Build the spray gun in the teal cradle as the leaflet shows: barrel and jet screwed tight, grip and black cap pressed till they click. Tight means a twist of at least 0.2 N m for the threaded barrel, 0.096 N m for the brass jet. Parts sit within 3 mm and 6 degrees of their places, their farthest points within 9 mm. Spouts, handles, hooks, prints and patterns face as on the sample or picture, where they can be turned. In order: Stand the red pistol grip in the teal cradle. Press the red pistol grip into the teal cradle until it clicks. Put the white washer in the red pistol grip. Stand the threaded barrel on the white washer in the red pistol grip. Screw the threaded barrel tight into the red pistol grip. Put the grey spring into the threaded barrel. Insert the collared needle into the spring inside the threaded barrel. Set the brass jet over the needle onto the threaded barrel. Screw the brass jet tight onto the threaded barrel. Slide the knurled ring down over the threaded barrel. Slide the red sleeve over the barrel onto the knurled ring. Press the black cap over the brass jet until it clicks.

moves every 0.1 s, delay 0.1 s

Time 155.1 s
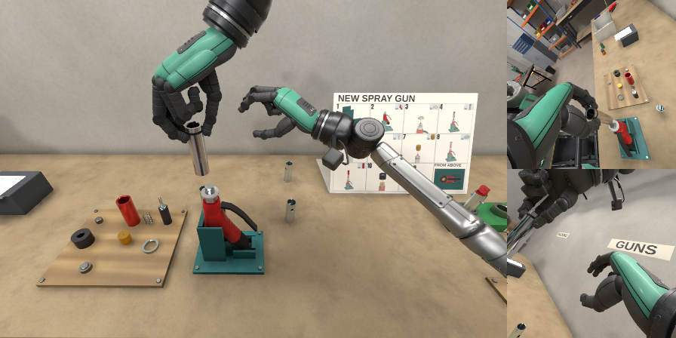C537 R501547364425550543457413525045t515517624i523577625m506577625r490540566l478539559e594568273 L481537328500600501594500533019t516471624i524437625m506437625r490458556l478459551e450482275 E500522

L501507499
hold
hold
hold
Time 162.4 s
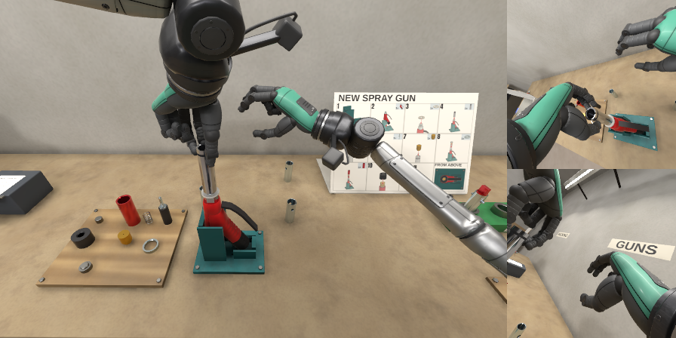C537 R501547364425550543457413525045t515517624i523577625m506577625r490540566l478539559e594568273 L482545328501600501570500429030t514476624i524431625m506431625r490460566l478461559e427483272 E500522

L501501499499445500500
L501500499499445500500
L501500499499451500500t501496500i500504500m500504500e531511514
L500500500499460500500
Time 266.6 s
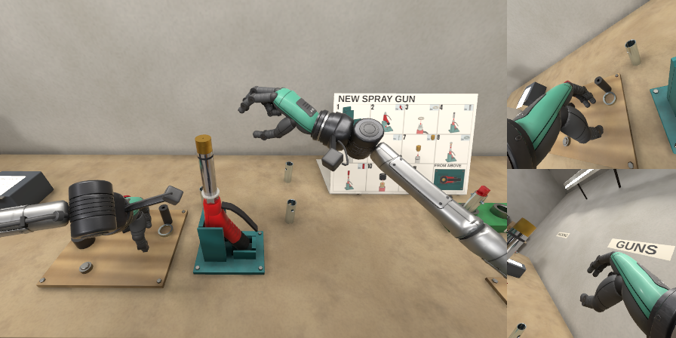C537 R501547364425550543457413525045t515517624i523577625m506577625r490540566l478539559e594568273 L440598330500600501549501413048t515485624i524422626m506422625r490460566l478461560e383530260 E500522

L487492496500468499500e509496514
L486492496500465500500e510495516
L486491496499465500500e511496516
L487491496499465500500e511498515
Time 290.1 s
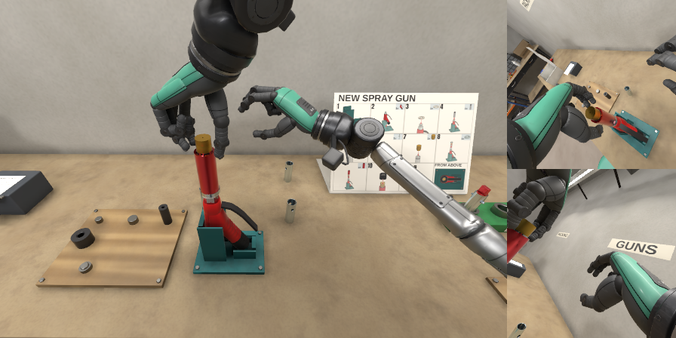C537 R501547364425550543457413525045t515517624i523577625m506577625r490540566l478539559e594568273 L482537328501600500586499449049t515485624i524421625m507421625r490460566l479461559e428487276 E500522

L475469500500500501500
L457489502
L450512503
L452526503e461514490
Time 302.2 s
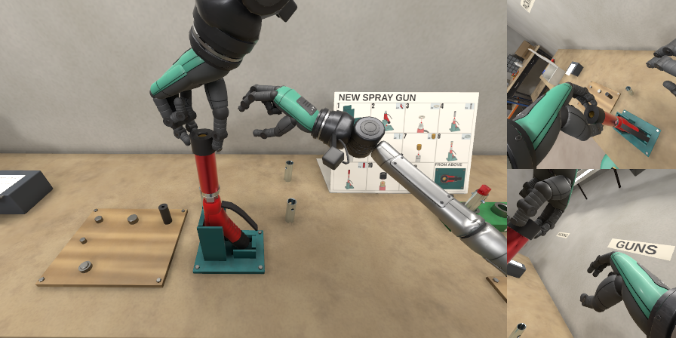C537 R501546364425550543457413525045t515517624i523577625m506577625r490540566l478539559e594568273 L483538328500600497586499449038t516481625i525429625m506428625r490457556l478459551e430486276 E500522

Lt499506499i499493500m500493500r500502506l501502505
Lt499501500r500501504l501501504
Lr500503504l501502504
L500495499r500502503l501500504
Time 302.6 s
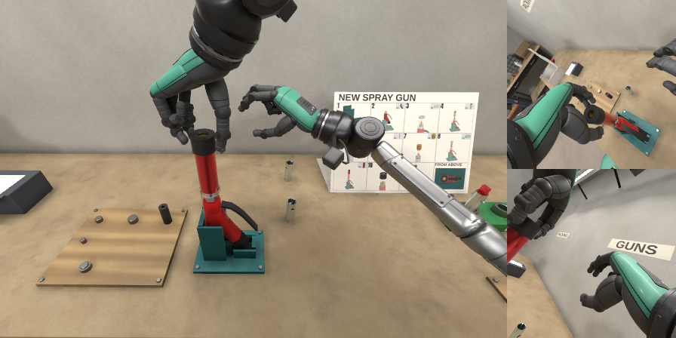C537 R501546364425550543457413525045t515517624i523577625m506577625r490540566l478539559e594568273 L483538328500600497586499449050t515486624i524422625m506421625r490459562l478461556e430486276 E500522

L500486499t500499500m501501500r500501503
L498474498t500505500i499494500m501495500r500500502l500499503
L495463496t500510500i499489500m500490500r500500502e501488489
L487464488m500490500r500500502l500500501
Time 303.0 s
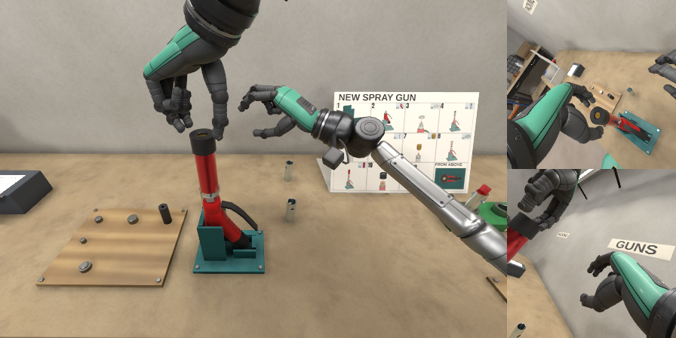C537 R501546364425550543457413525045t515517624i523577625m506577625r490540566l478539559e594568273 L482529327500600497586499449058t515489624i524416625m507417625r490460565l478461559e430483273 E500522

L474475477
L465487469
L462493468
L468496472
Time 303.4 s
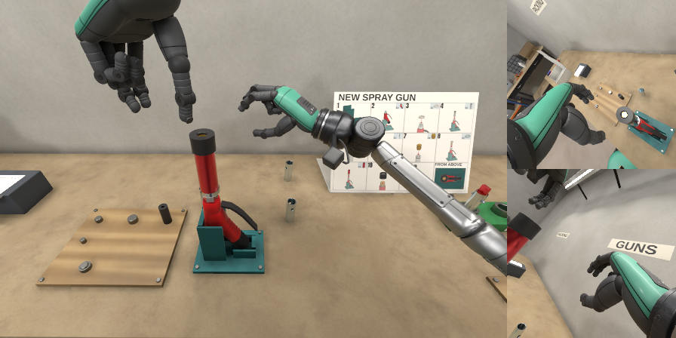C537 R502546364425550543457413525045t515517624i523577625m506577625r490540566l478539559e594568273 L469521317500600498586499449069t515495624i523411625m506411625r490460566l479461560e416481265 E500522

L477497479e476501483
L487498487
hold
L498500499
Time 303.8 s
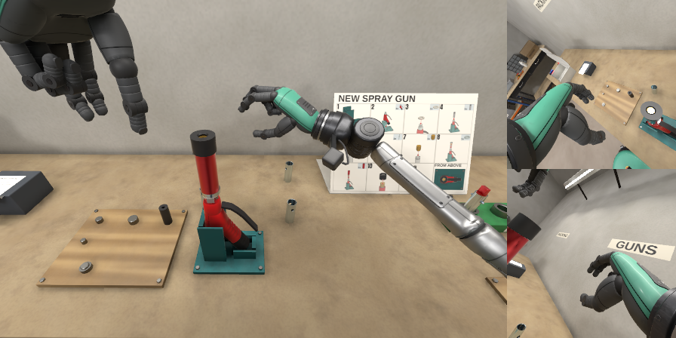C537 R502547364425550543457413525045t515517624i523577625m506577625r490540566l478539559e594568274 L462521311500600498586499449069t515495624i523411625m506411625r490460566l479461560e409482260 E500522

hold
L500500500
hold
hold
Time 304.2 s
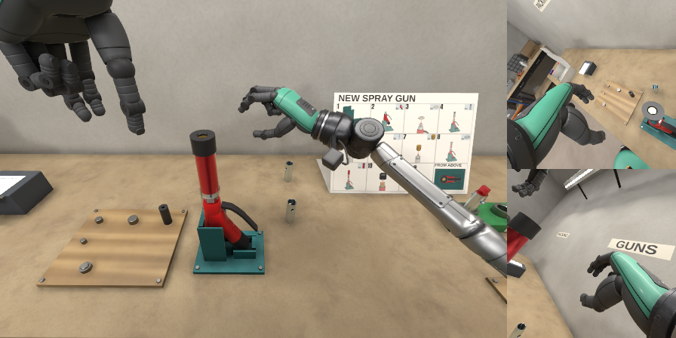C537 R501547364425550543457413525045t515517624i523577625m506577625r490540566l478539559e594568273 L462521311500600497586499449069t515495624i523411625m506411625r490460566l479461560e409482260 E500522

hold
hold
hold
hold
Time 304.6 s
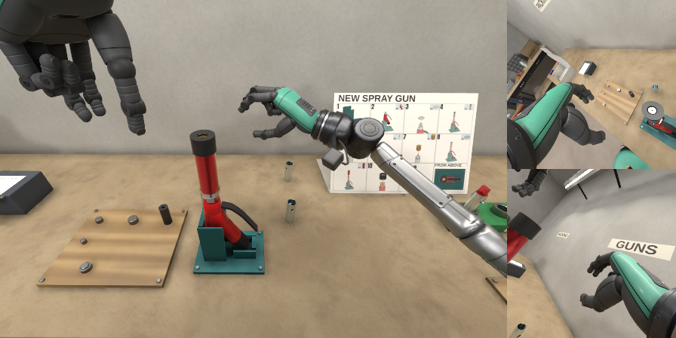C537 R501547364425550543457413525045t515517624i523577625m506577625r490540566l478539559e594568273 L462521311500600497586499449069t515495624i523411625m506411625r490460566l479461560e409482260 E500522

hold
hold
hold
hold
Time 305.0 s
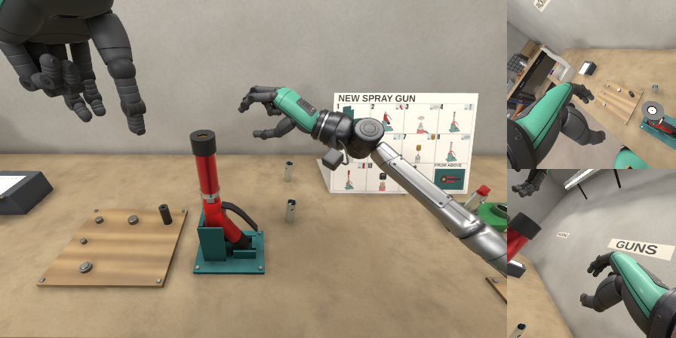C537 R501547364425550543457413525045t515517624i523577625m506577625r490540566l478539559e594568273 L462521311500600497586499449069t515495624i523411625m506411625r490460566l479461560e409482260 E500522

done
